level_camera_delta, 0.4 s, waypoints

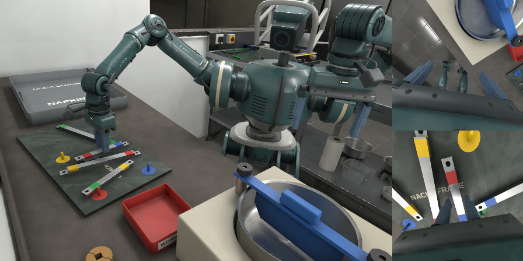R -270 458 728, 0 100 0, -71 0 70, 31. L 293 235 505, 0 100 0, -98 0 20, 110. Base. Camera 498, 3 46 89, 100 -7 0

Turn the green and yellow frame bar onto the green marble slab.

R522465452500489500508 L500500500 B500500500
